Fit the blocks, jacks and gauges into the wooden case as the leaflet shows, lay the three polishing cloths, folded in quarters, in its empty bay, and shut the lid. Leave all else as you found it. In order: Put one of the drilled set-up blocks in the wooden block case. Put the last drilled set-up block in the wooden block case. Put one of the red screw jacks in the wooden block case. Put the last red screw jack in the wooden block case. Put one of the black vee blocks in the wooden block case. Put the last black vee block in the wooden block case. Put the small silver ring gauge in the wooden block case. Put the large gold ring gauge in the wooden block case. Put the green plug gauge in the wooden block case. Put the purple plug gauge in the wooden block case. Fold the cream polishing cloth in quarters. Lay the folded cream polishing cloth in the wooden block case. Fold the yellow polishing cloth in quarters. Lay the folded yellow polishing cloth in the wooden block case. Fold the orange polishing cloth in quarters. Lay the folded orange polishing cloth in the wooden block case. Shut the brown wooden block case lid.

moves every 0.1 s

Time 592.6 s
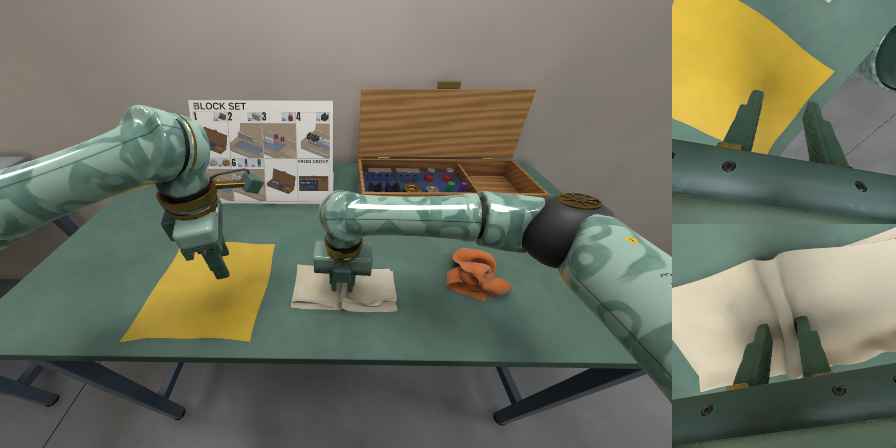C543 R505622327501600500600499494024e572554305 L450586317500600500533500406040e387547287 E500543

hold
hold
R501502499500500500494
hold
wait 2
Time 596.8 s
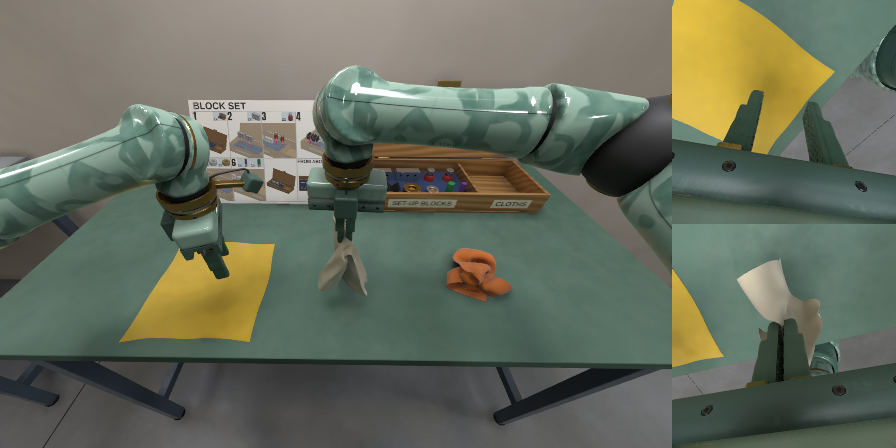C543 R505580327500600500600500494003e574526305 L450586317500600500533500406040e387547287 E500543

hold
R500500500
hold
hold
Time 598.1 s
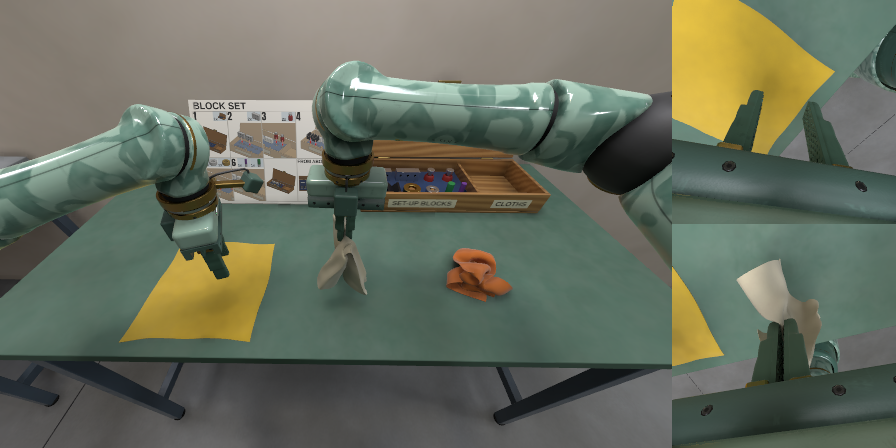C543 R505580327500600500600500494003e573525305 L450586317500600500533500406040e387547287 E500543

R516483505500505500500
R520480507500506500500
R520480507500506500500
R519480507500506500500
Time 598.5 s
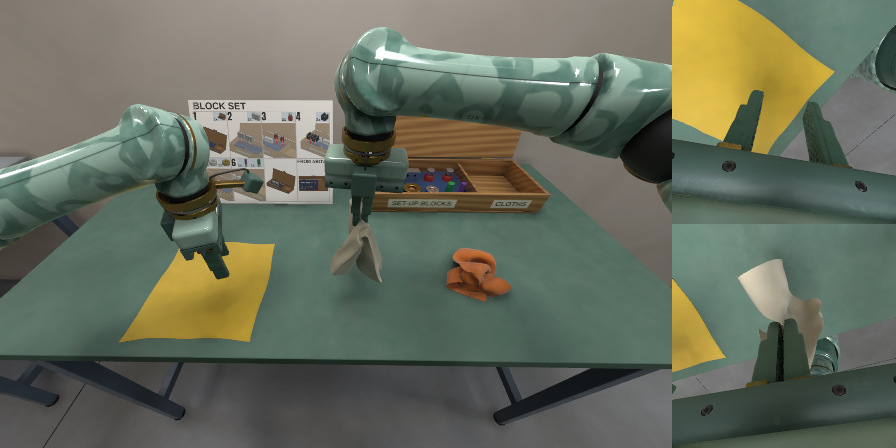C543 R512572330500600500599500486003e579520302 L450586317500600500533500406040e387547287 E500543

R518482506499505500500
R512488504499503499500
hold
hold
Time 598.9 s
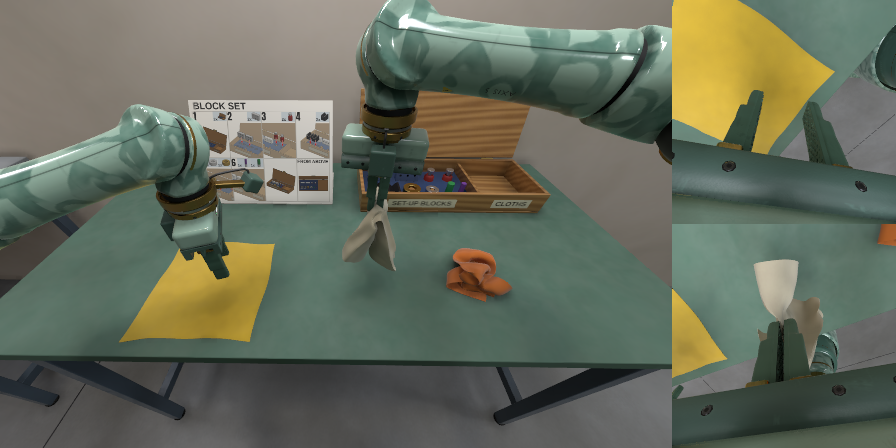C543 R518567332500600499598499481003e582517300 L450586317500600500533500406040e387547287 E500543

R499500499501500500500
hold
hold
hold
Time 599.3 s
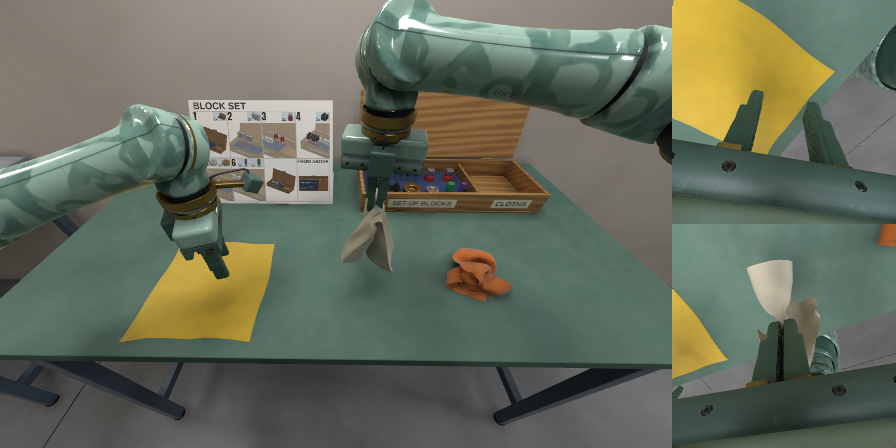C543 R517567332500600500598500481003e582517300 L450586317500600500533500406040e387547287 E500543

hold
B501499501
B503495502
B506489503
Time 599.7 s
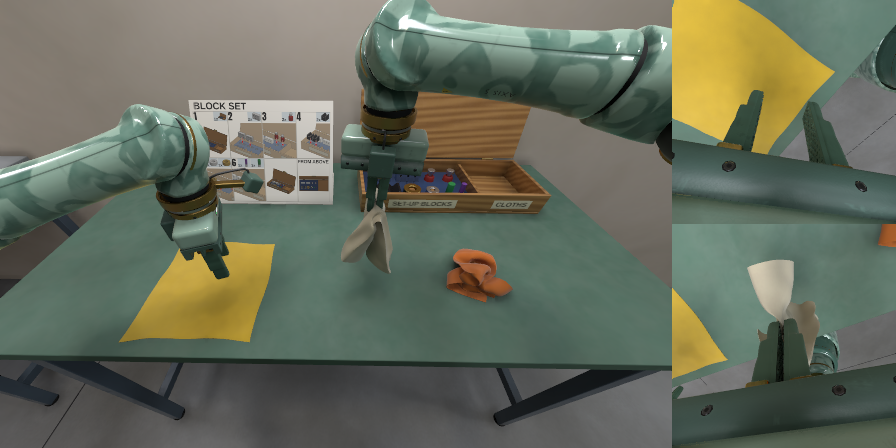C543 R518567332501600500598499481003e582517301 L450586317500600500533500405040e388547287 E500543

B509483505
B512479507
B515474509
B518469511
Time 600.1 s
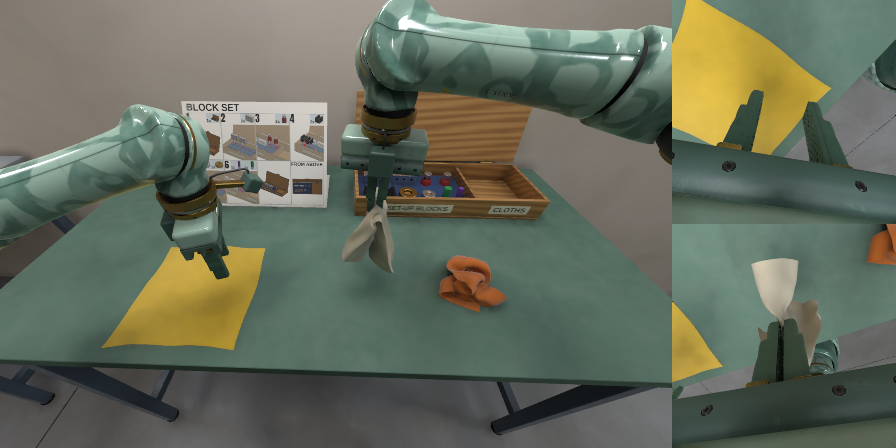C543 R518567332501600500598500481003e582517301 L450586317500600500533500406040e388547287 E500543

B520466512
B521463512
B523460513
B524459514
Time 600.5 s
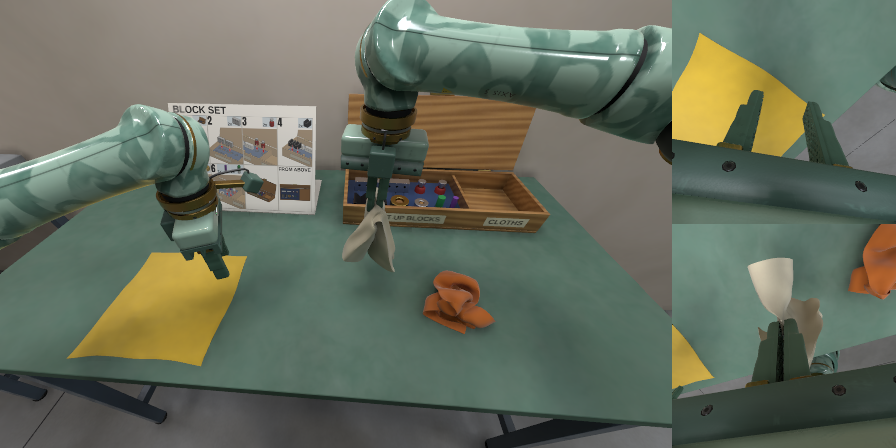C543 R517567332501600500598500481003e582517301 L450586317500600500533500406040e388547287 E500543

B524458514
B525457514
L500499499 B525456515
B524458514
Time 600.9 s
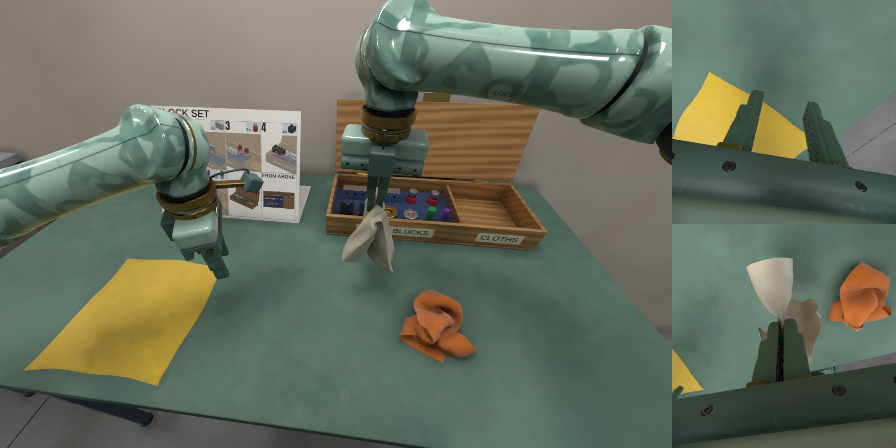C543 R517567332500600500598500481003e582517300 L450586317500600500533500406040e387547287 E500543

B524460513
B522462513
B519466512
B518469510
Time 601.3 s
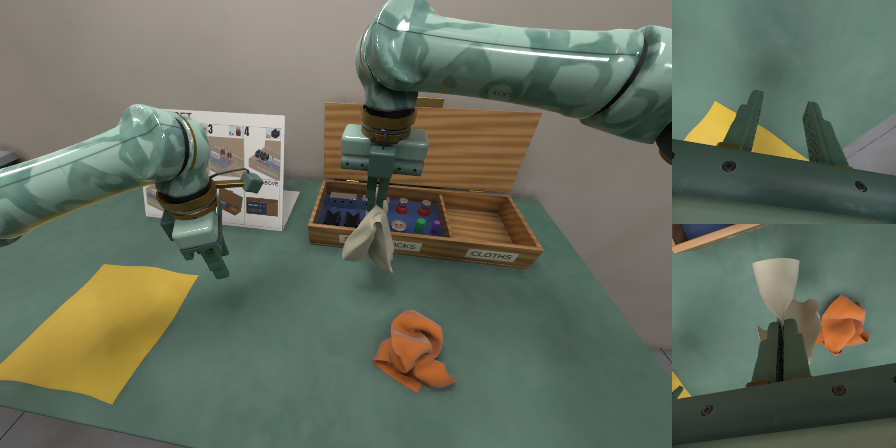C543 R517567332500600500598500481003e582517300 L450586317499600500533500406040e387547286 E500543

B516473508
B513478507
B509483506
B506489504
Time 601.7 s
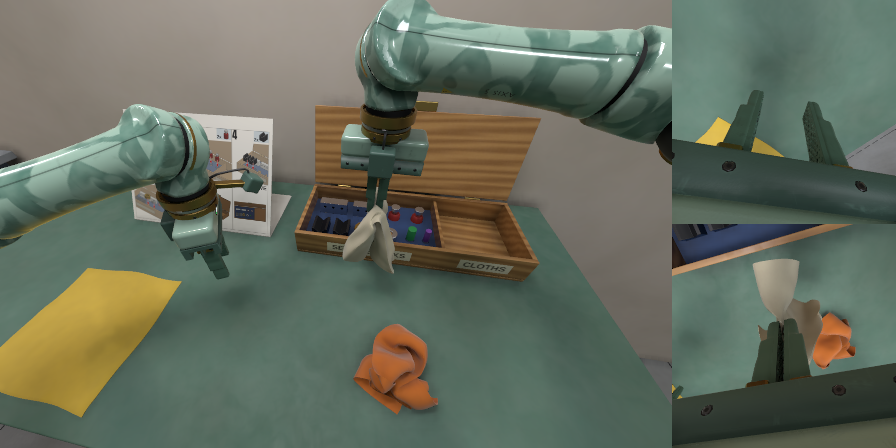C543 R517567331500600500598500481003e582517300 L450586317499600500533500406040e387547286 E500543

R499499498500500500500 B503494502
hold
hold
hold
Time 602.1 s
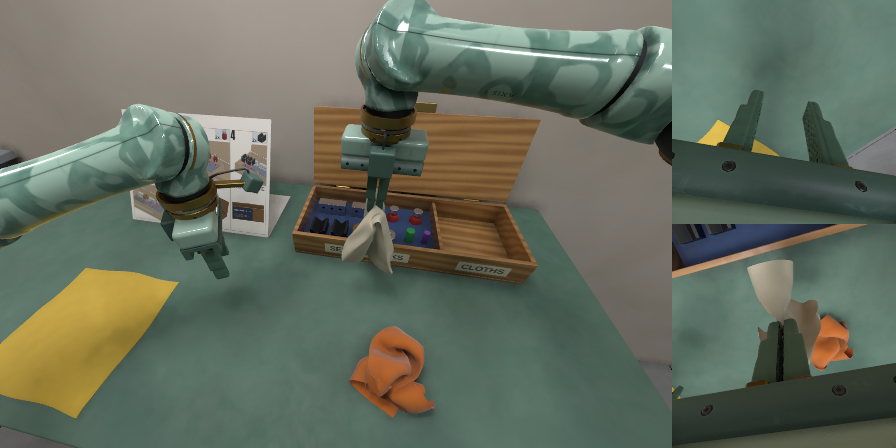C543 R517567332500600500598500481003e582517300 L450586317500600500533500406040e387547287 E500543

hold
hold
R502500501
R511500508
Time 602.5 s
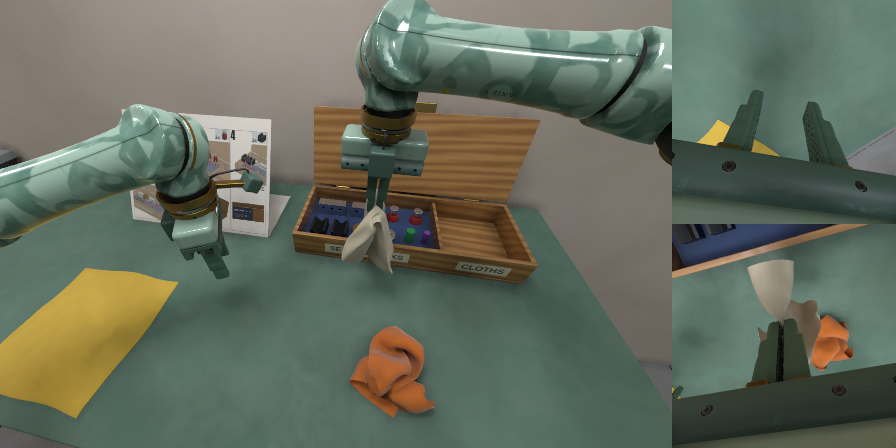C543 R518567332500600500598500481003e582517300 L450586317500600500533500406040e387547287 E500543

R521501517
R527502522
R527503522
R526502521
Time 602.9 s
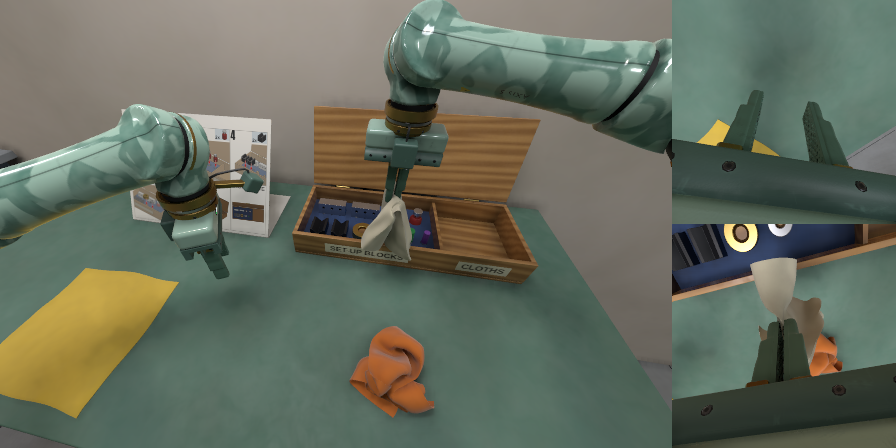C543 R528569340500600499598500481003e587520300 L450586317500600500533500406040e387547287 E500543

R526502521501499500500
R527502522
R527502522
R527502521
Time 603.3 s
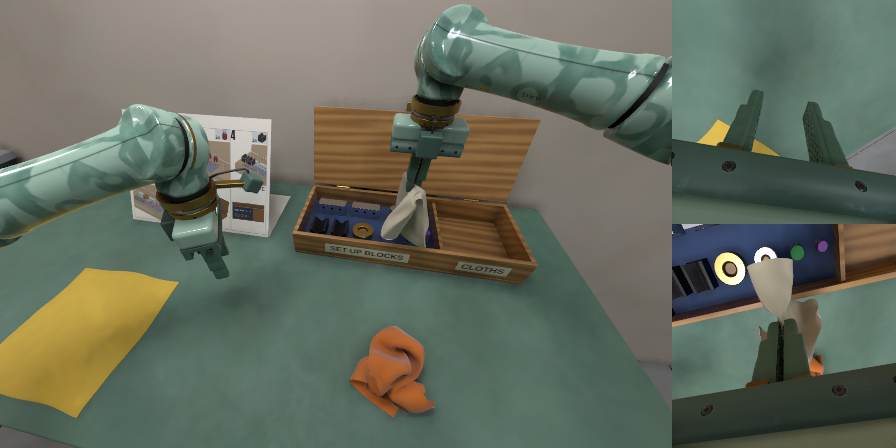C543 R540570350500600500598500482003e590523299 L450586317500600500533500406040e387547287 E500543

R526502521
R526502522
R526502521
R526502521501499500500
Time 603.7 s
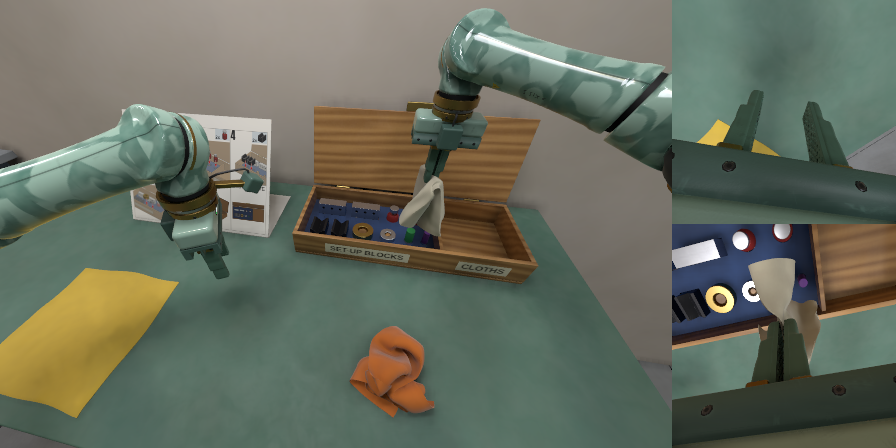C543 R551571359500600500598500482003e591526299 L450586317500600500533500406040e387547287 E500543

R525502520
R516502512
hold
hold
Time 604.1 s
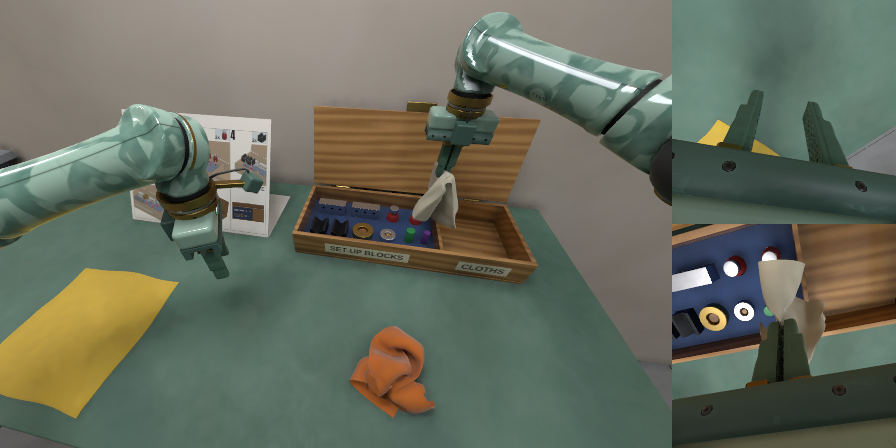C543 R558572364500600500598500483003e590528300 L450586317500600500533500406040e387547287 E500543

hold
R500499500
hold
hold
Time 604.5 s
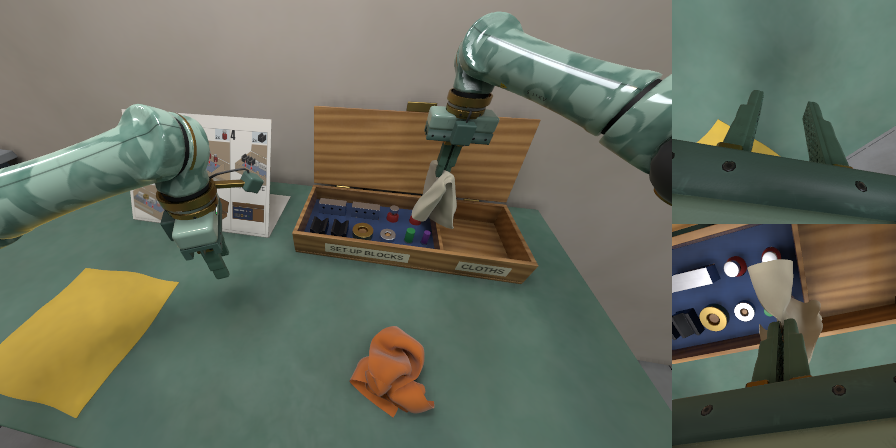C543 R558572364500600500598500483003e590527300 L450586317500600500533500406040e387547287 E500543

hold
hold
hold
hold
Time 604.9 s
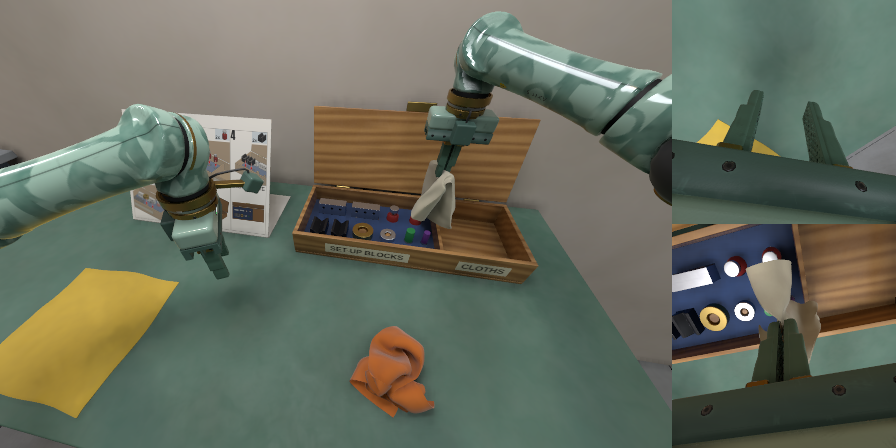C543 R558572364500600500598500483003e590527300 L450586317500600500533500406040e387547287 E500543

hold
hold
hold
hold
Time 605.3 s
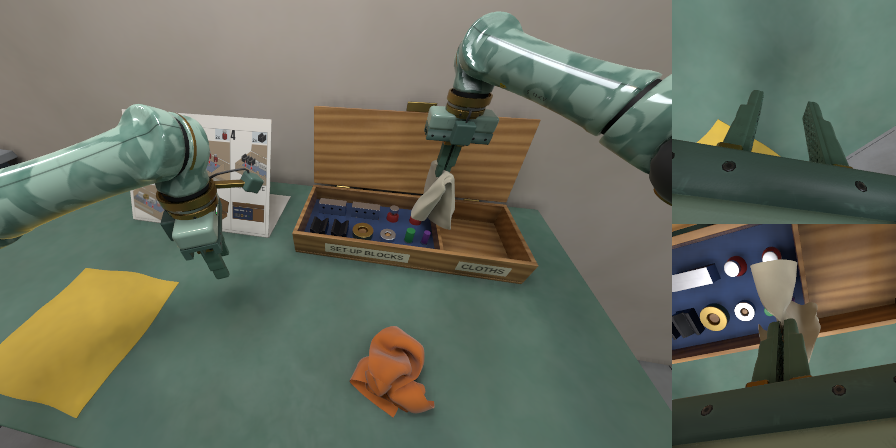C543 R558572364500600500598500483003e590527300 L450586317500600500533500406040e387547287 E500543

hold
hold
hold
hold
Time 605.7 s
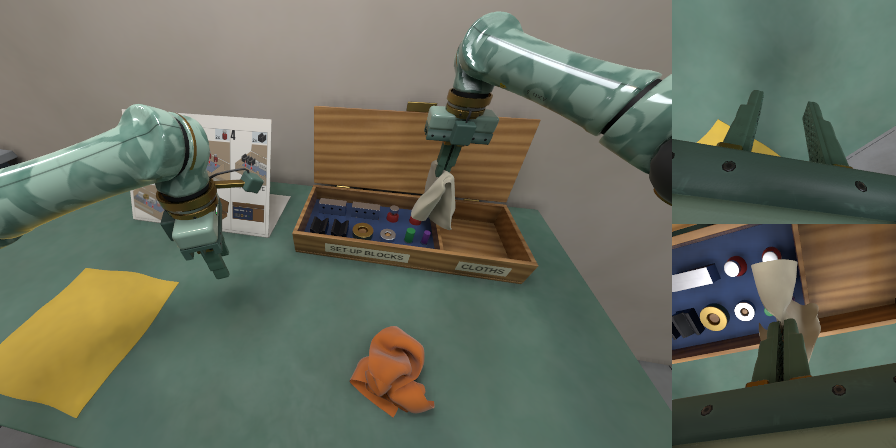C543 R558572364500600500598500483003e590527300 L450586317500600500533500406040e387547287 E500543

hold
hold
hold
hold
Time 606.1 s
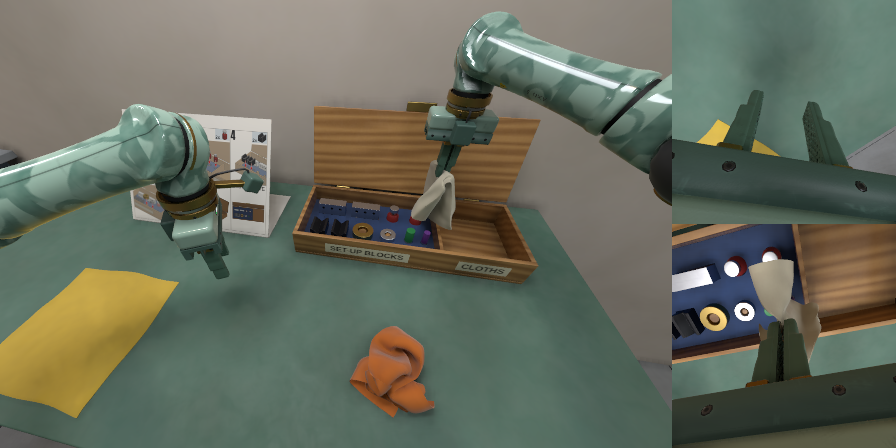C543 R558572364500600500598500483003e590527300 L450586317500600500533500406040e387547287 E500543

hold
hold
hold
hold
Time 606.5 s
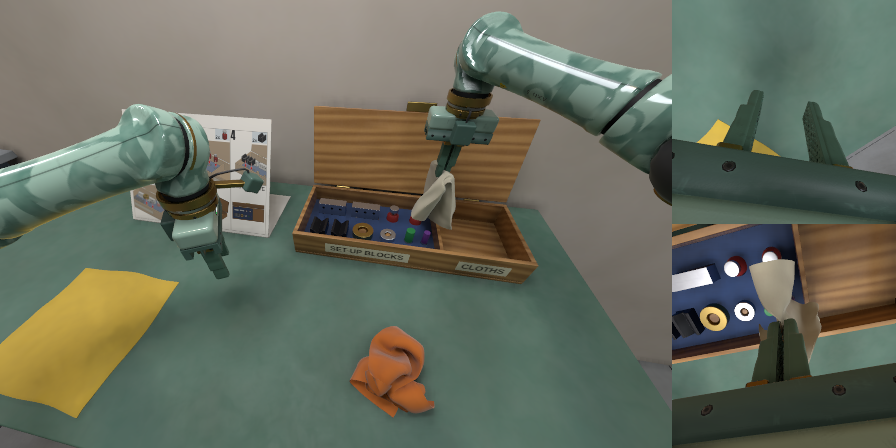C543 R558572364500600500598500483003e590527300 L450586317500600500533500406040e387547287 E500543

hold
hold
R504509499
R507519499
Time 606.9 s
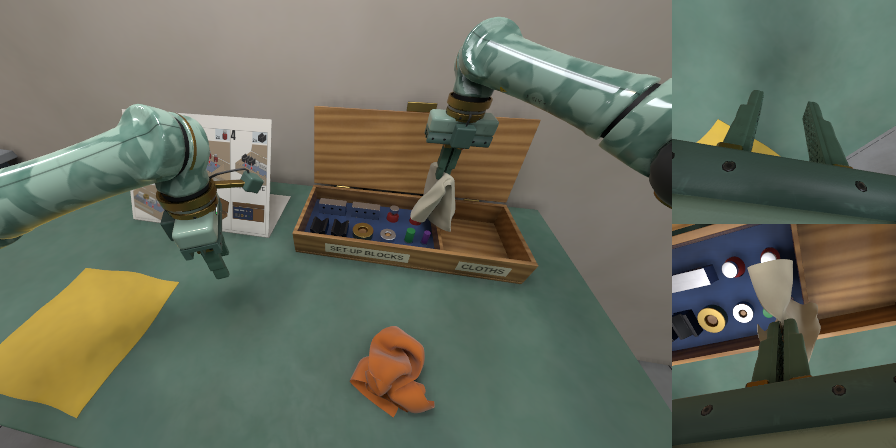C543 R559575364500600500598500483003e590528300 L450586317500600500533500406040e388547287 E500543

R510524499
R510523500
R509523499
R509522499
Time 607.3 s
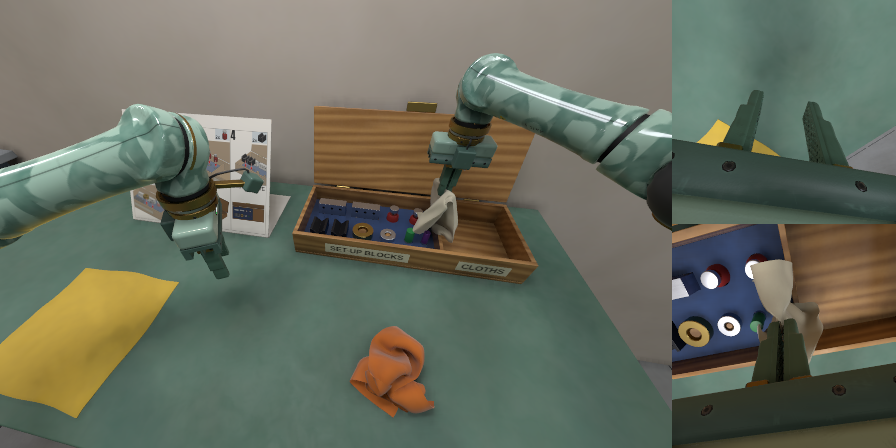C543 R563585364500600500598500483003e594534299 L450586317500600500533500406040e387547287 E500543

R509518499500500501500
R510513498500500502500
R510510498501500503500
R509511498501500503500
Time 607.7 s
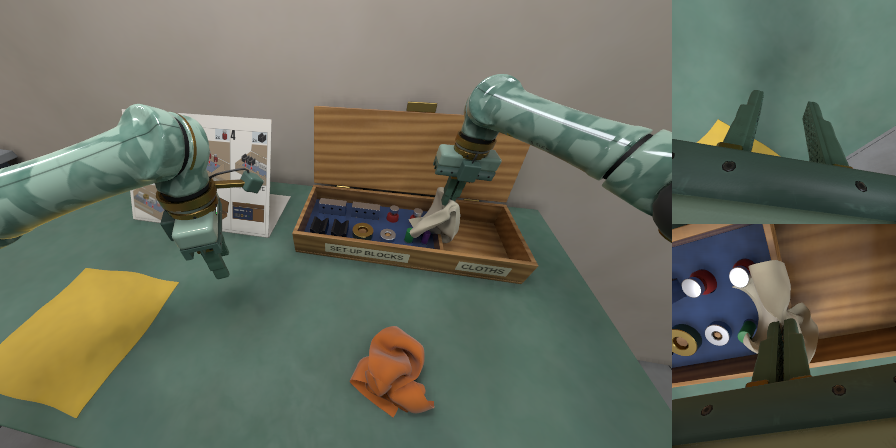C543 R568591364497600501598503483003e598539298 L450586317500600500533500406040e387547287 E500543

R509511498500500502500
R509511498500500502500
R511509498501500503500
R512507497501500504500
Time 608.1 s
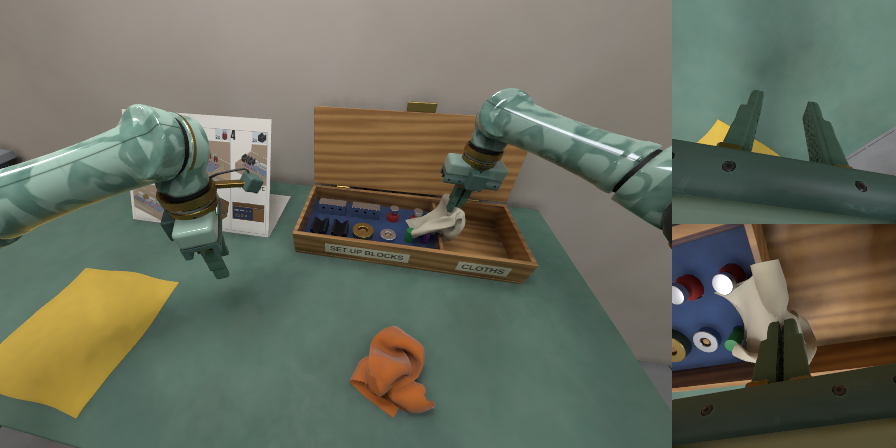C543 R572596363493600501598507483003e602542295 L450586317500600500533500406040e387547287 E500543

R514506497501500503500
R513506497501500503500
R513507497501500504500
R513507497500500504500
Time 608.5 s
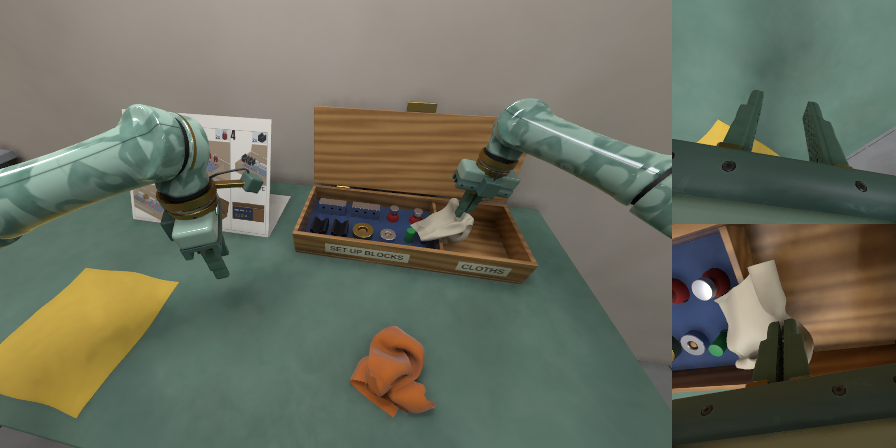C543 R578599362488599502598512483003e606544292 L450586317500600500533500406040e387547287 E500543

R513507497500500503500
R513507497501500503500
R514506497501500504500
R513506497501500504500
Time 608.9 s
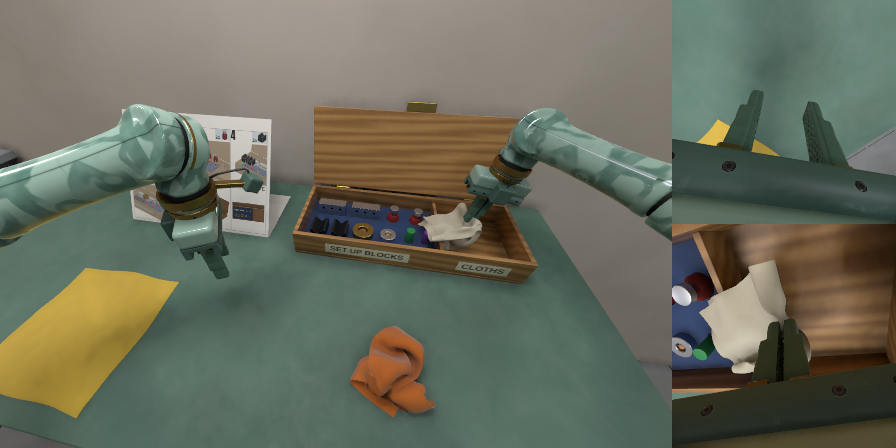C543 R583602360483598503597517483003e610547289 L450586317500600500533500406040e387547287 E500543

R513507498501500503500
R512506498501500503500
R508504498
hold
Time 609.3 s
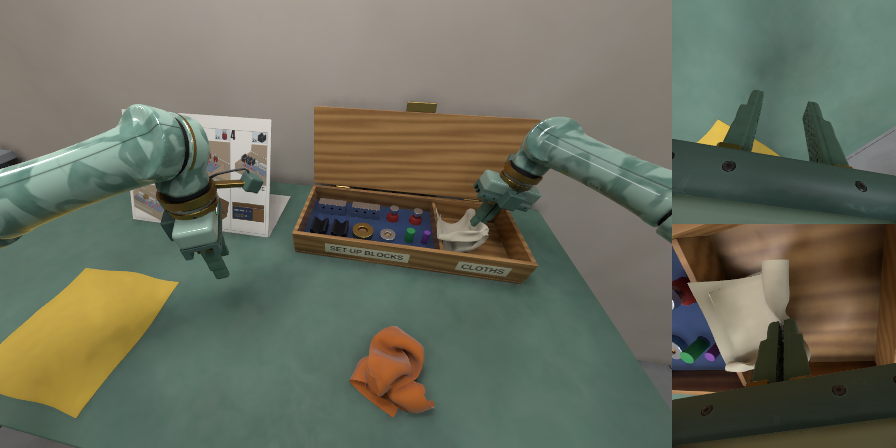C543 R587605360480598504596521483003e612549287 L450586317500600500533500406040e387547287 E500543

hold
hold
hold
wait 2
R504503499500500502500
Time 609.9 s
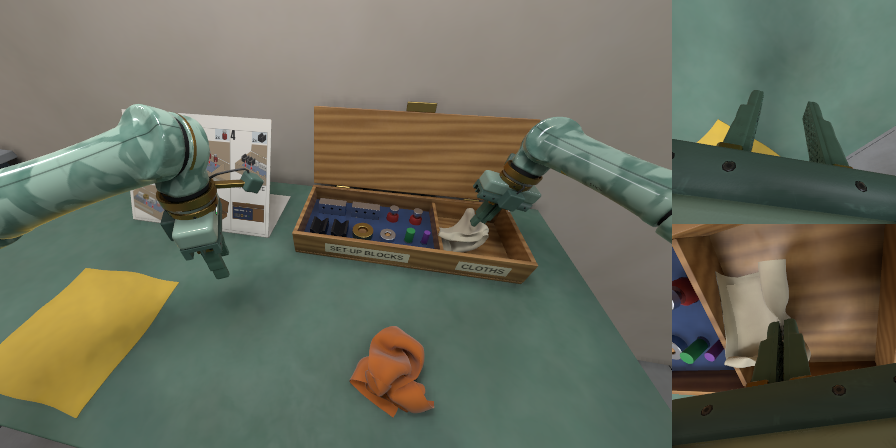C543 R587605360480598504596521483003e612549287 L450586317500600500533500406040e387547287 E500543

R509508498500500503500
R512510497501500503500
R511510497501500503500
R510510498501500503500
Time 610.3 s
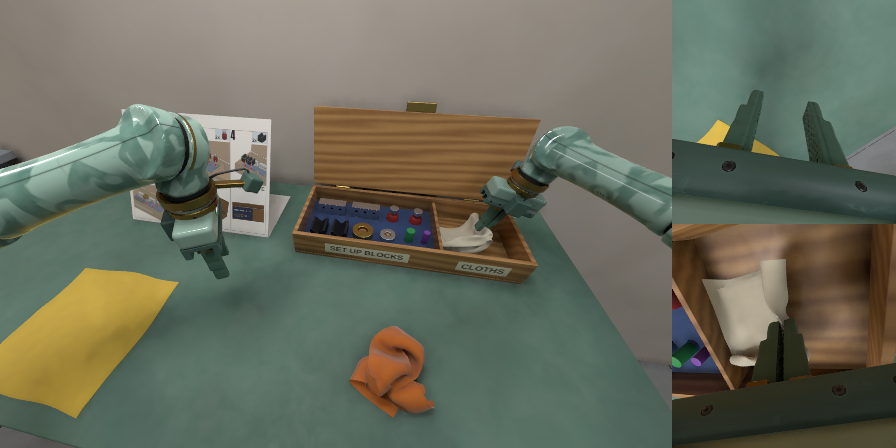C543 R592608359476597504595525483003e614551285 L450586317500600500533500406040e387547287 E500543

R510510498501500503500
R511510498
R511510497501500502500
R511510498501500503500
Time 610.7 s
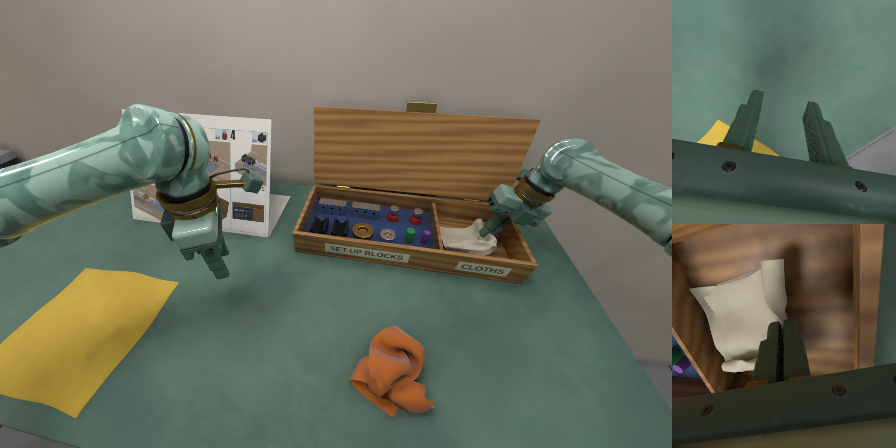C543 R596613358472596505595528484003e615554283 L450586317500600500533500406040e387547287 E500543

R511509498500500503500
R506506498
hold
hold
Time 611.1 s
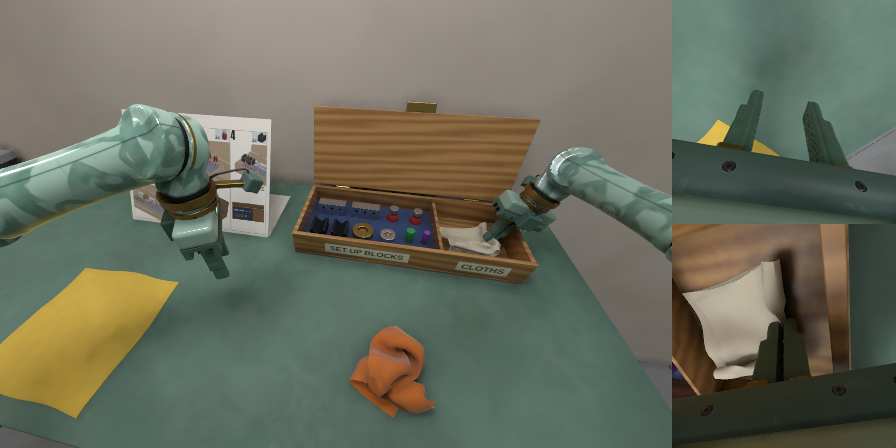C543 R599616357470595505594531484003e615555283 L450586317500600500533500406040e387547287 E500543

hold
R501498500500500500510
R500498500500500500515
R499498500
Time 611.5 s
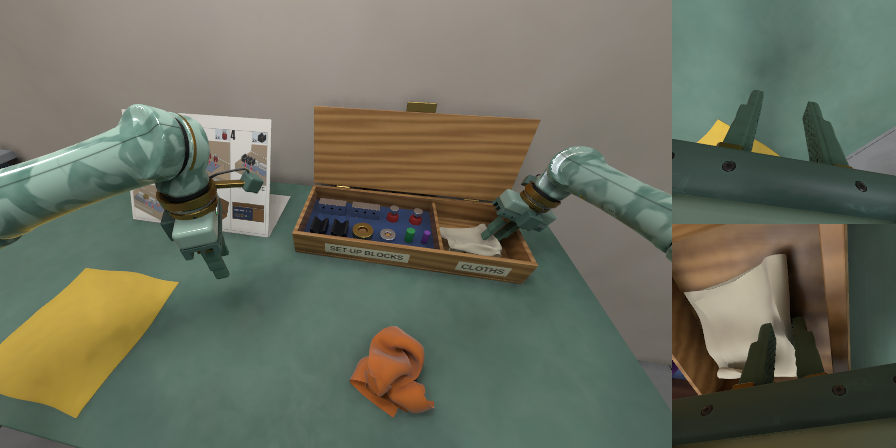C543 R599616357470595505594531483018e615555283 L450586317500600500533500406040e387547287 E500543

R500497499
R502494499
R502491499
R502490499
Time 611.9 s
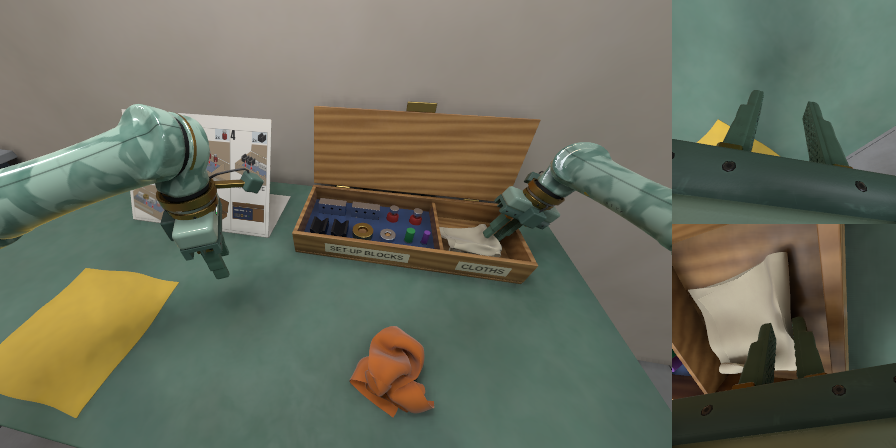C543 R600613357470595505594531483018e616554282 L450586317500600500533500406040e387547287 E500543

R502489499500500500503
R502490499
R503490499
R503490499
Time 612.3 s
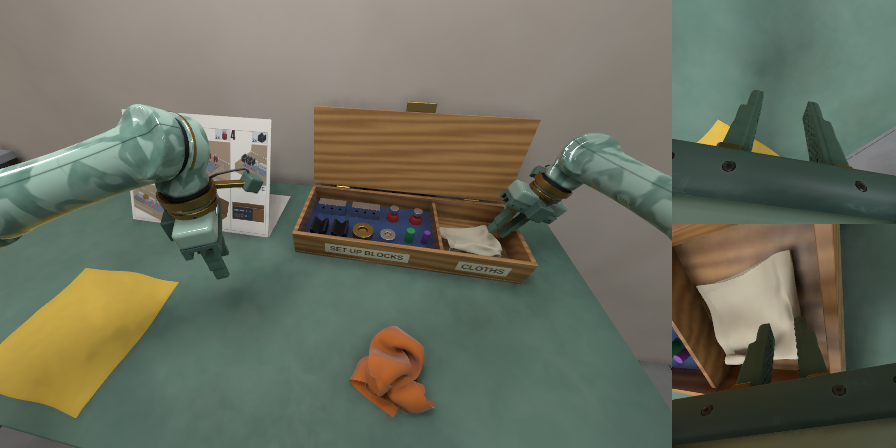C543 R601609357470595505594531483021e617552282 L450586317500600500533500406040e387547287 E500543

R503488499
R504483498
R506477498
R507474498
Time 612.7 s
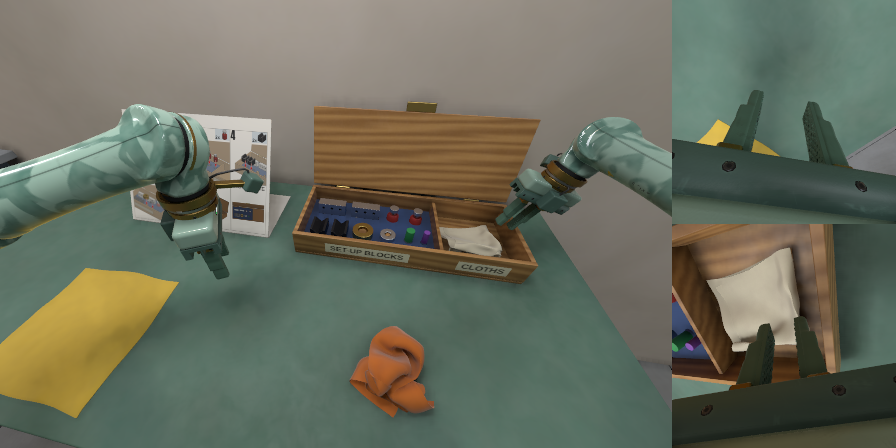C543 R603601357470595506594531483021e618549282 L450586317500600500533500406040e387547287 E500543

R504474497500499499524
R491479491499500494500
R478483484498501489532
R471485480498501487500
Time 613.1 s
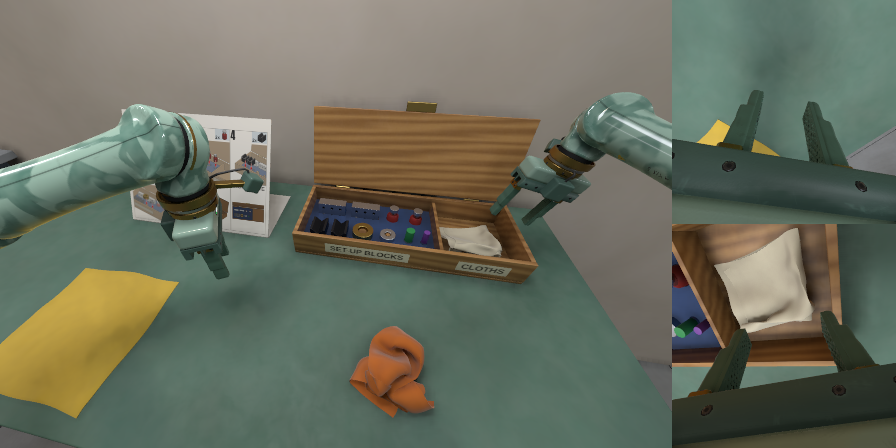C543 R597592352480598504596520483068e620545279 L450586317500600500533500406040e387547287 E500543

R470484480497500487522
R471484481497500487500
R472486483497501487500
R482491489498501492500
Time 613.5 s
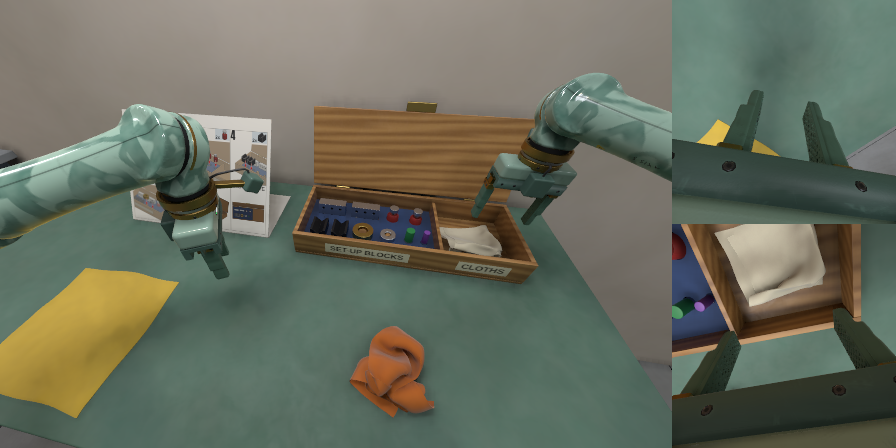C543 R586586345499600501598501481090e619539280 L450586317500600500533500406040e387547287 E500543

R493496495499500497500
hold
hold
hold
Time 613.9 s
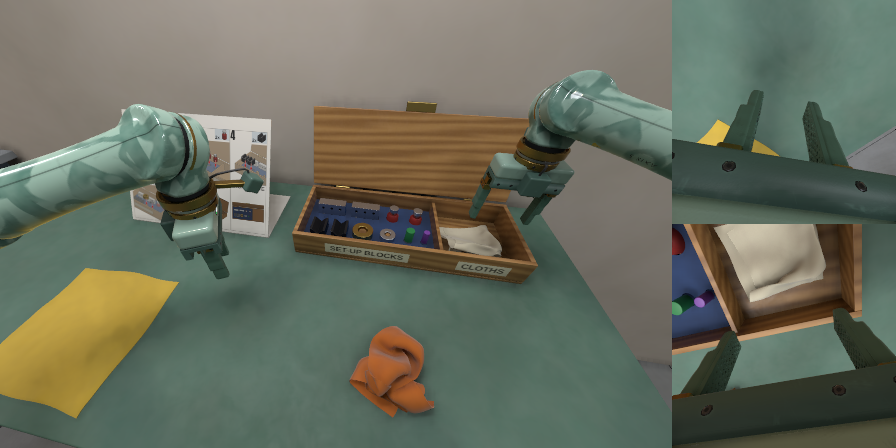C543 R585586345500600501598500481090e619538281 L450586317500600500533500406040e387547287 E500543

hold
R499500500
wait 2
R500499500
hold
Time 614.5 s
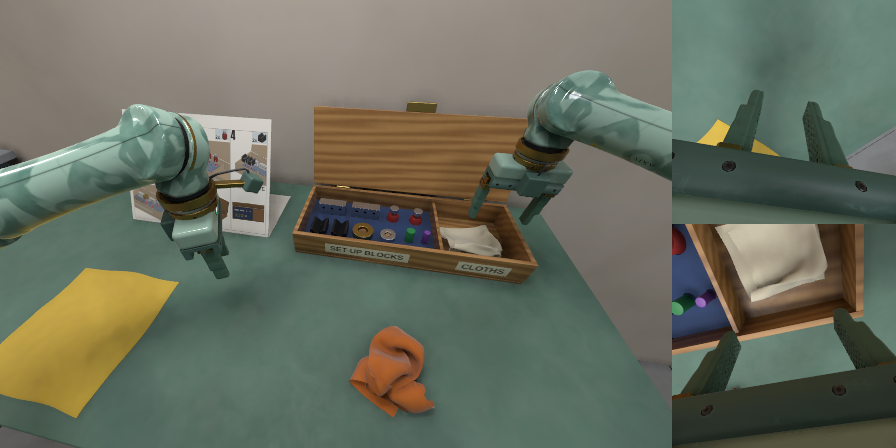C543 R585586345500600501598500481090e618538281 L450586317500600500533500406040e387547287 E500543

hold
B500501500
B499504499
B498509498
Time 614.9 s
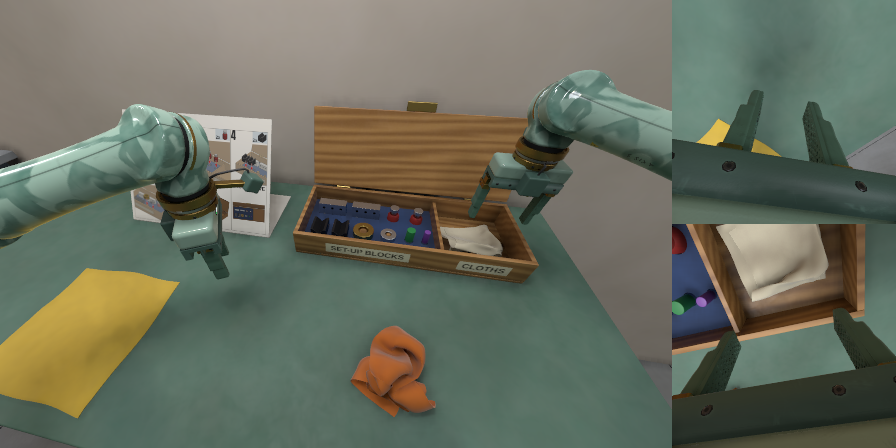C543 R585586345500600501598500481090e618538281 L450586317499600500533500406040e387547287 E500543

B497515498
B496520497
B495524496
B494529495
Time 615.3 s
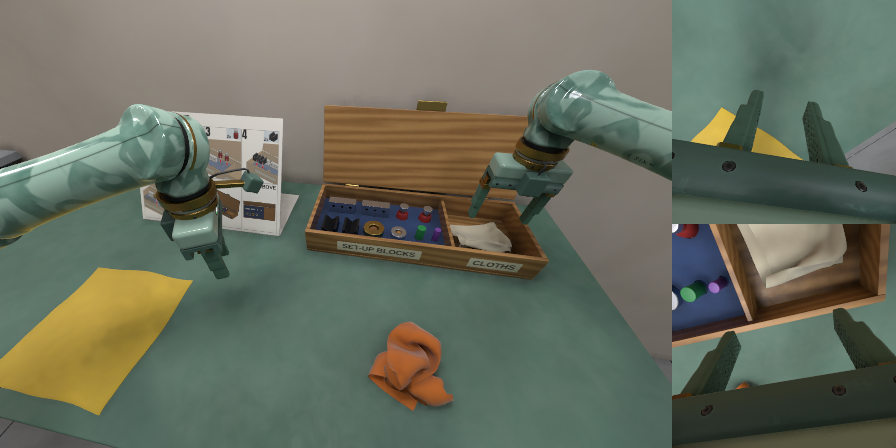C543 R585586345500600501598500481090e620538282 L450586317499600500533500406040e389547287 E500543

B493534494
B492537493
B491542492
B490545492
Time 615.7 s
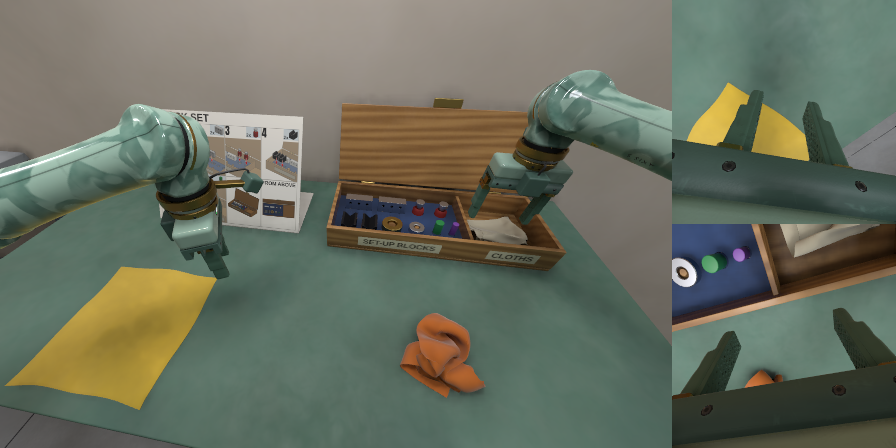C543 R585586345500600501598500481090e620538282 L450586317499600500533500406040e389547287 E500543

B490548492
B489552491
B489553491
B489555490
